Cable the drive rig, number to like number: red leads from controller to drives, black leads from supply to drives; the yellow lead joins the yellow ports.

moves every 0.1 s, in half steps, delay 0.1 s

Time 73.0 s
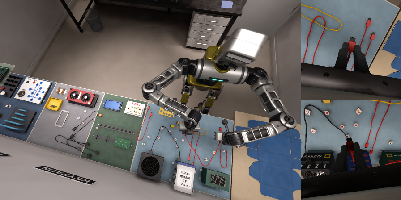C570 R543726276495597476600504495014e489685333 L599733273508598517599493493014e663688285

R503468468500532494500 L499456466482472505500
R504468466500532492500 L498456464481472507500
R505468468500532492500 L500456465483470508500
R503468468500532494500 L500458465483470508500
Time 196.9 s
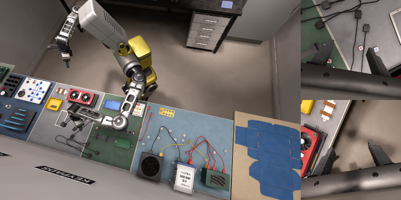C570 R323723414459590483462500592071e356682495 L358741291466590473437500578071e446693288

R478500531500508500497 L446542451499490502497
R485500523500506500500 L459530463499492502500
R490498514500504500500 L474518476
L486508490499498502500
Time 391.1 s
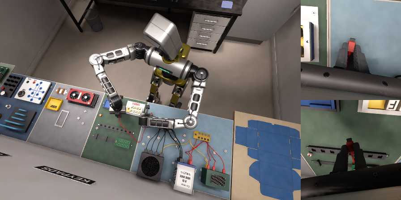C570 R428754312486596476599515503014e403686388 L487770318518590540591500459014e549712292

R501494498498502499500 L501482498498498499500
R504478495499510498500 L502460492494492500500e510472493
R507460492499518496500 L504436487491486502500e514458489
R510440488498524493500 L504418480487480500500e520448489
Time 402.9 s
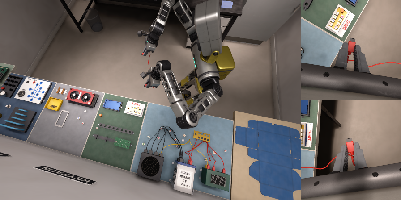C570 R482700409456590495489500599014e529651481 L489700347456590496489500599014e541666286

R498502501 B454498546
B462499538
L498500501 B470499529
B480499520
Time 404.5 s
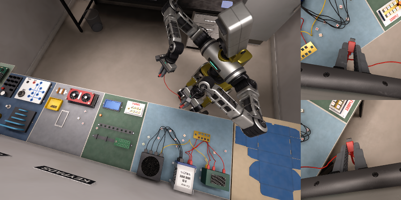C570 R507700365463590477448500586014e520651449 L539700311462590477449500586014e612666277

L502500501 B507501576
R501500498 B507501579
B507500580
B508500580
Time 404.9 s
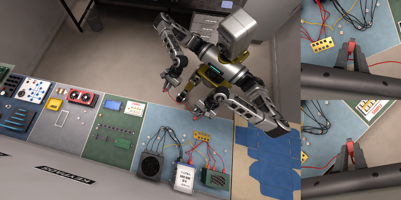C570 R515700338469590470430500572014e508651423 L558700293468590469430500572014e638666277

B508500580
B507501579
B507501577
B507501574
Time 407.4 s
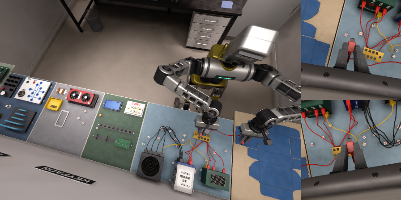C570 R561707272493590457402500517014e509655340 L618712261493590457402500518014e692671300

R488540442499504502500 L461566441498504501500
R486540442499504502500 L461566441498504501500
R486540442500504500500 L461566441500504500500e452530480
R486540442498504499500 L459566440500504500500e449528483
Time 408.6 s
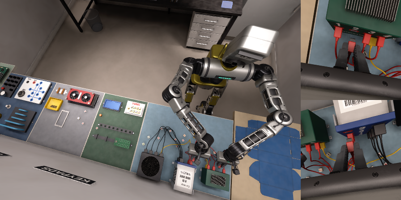C570 R553730238490590457403500524014e520670321 L597749228490590458403500524014e663692290

R498506491 L497506489
R499502496
hold
hold
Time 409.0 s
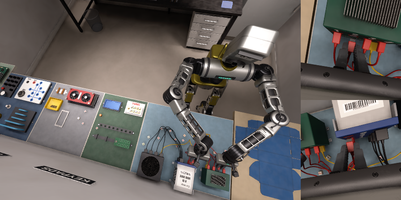C570 R552732236490590457403501524014e521671320 L596750225489590457403500524014e661694290

R500502500 L501498498
R499502498501500502500
R497504495 L499498496
R499504496 L498498493
R498502493 L496500493
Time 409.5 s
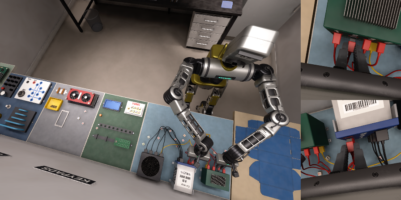C570 R552732235489590458403499524014e521672320 L597750225489590457403500524014e661694290

R497500489 L496500491
R496502484498500501500 L496500484498500501500
R494502479494500500500 L495500480495500503500
R493502473494500500500 L493500475493502502500
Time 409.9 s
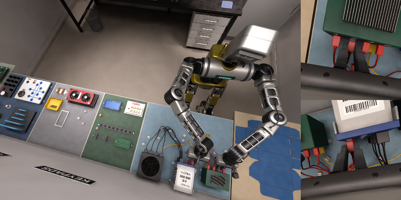C570 R552733235488590458403499524014e522673319 L596750224490590458403500524014e659694290

R491502472493500502500 L495500476493502502500
R492502477 L494500477
L494500477493500502500
hold
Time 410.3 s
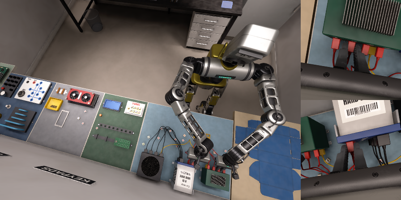C570 R552733233488589457403499524014e523674318 L596750222489590457403500525014e657695290

hold
R493502475 L495500476
R491502472492502500500 L494500471
hold
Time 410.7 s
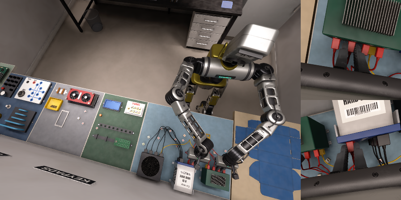C570 R552733233488590457403498524014e523674318 L596750222490590457403500524014e657695290

L494502471491502504500
hold
hold
R494502479494500500500 L495500480493500502500
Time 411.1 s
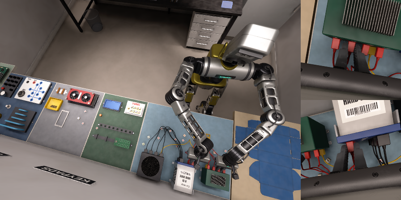C570 R552733233488589457403499524014e523674318 L596750222490590457403500524014e657695290

R495502488496500499500 L498500487495500503500
R497500495500502500500 L499500496499502502500
R498500501502502499500 L500500500
R498500501 L501500502500500500500
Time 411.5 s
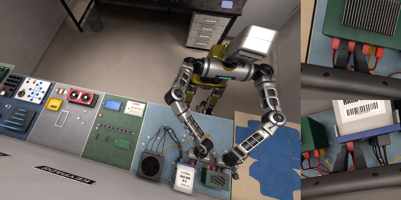C570 R552733233488590458403499524014e523673318 L596750222489590458403500525014e658695290

hold
R498500501
hold
R498500501500500500510 L501500502500500500510
R499500504500500500505 L501500502501500498505
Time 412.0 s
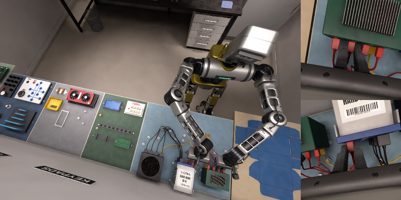C570 R552733233489590458403500524014e522673319 L596750222489590457403500525014e659695290

hold
R500500500
hold
hold
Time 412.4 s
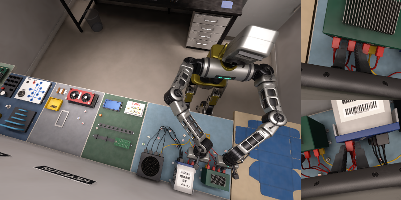C570 R552733234489590458403500524019e522673319 L596750223489590458403500525019e659695290

hold
R501492502 L499492502
R502484507 L500484506
R502470513e497476510 L504472514e516476501
R504460522 L506460523
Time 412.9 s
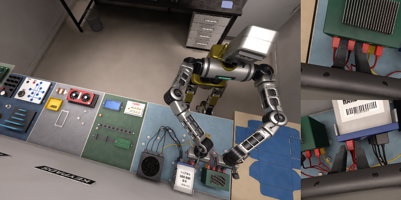C570 R552731234489590458403500524019e522672319 L596748223489590458403500525019e659694290

R508446536 L511444534
R511440549500500500512 L516438546502500501512
R504452557 L534444554500498500500
R495474561502498501519 L550456558500498500530e573468513
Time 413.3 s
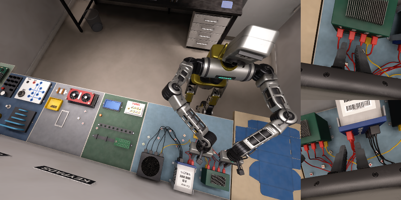C570 R553720242489590457403500524030e518665324 L598737231489590458403500525019e666686291

R488494563502496501500e461484541 L565470556500496500500e582472518
R483508564500496500518e458490544 L575480557502494501540e587482523
R481514563500496500500e456496543 L579484558502496501540e587488530
R481514565502496501518 L579484557502496501540
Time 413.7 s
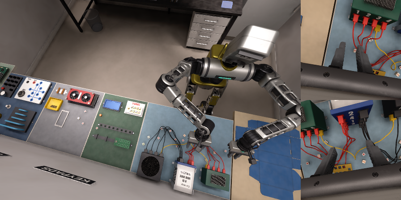C570 R551717256490590457402500522067e510661334 L612729243490590457402500522040e684681294

R481512565502496501500 L579484557500494500526
R481514565500494500518 L579484557501494498523
R481514563500494500500 L579484557502496499500
R482514561502496499507 L575484555502496501507
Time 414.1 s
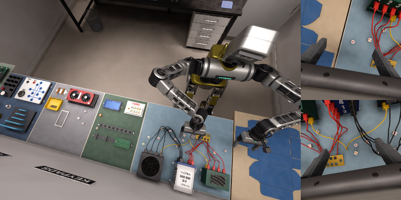C570 R547720270491590456402499518103e500662343 L629726256492590456402500518103e702679303

R486508548e475506536 L559488542500496500500
R490506533500498500500e486500525 L540492528
R496504515e494500513 L521496514502498499500
Re499502502 L507500504
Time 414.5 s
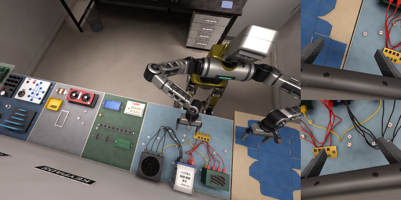C570 R544722281493590456401500516110e494664352 L642723265492589456401499516110e714680312

L501502498
hold
hold
hold
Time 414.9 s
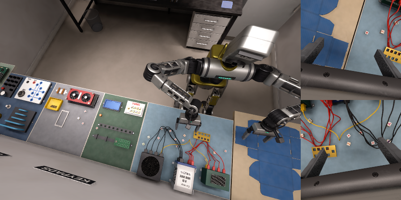C570 R544723281493590457401500516110e494665352 L643723266493590457401500515110e715681312

hold
hold
hold
hold
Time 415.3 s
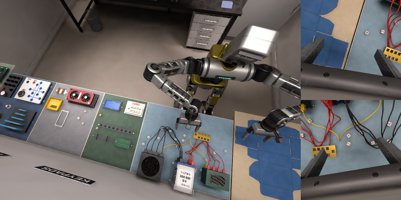C570 R544723281493590457401500516110e494664352 L643723266493590457401500515110e715681312

hold
hold
hold
hold
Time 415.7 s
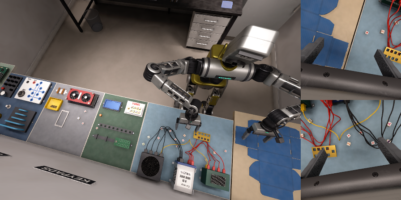C570 R544723281493590457401500516110e494664352 L643723266493590457401500515110e715681312

done
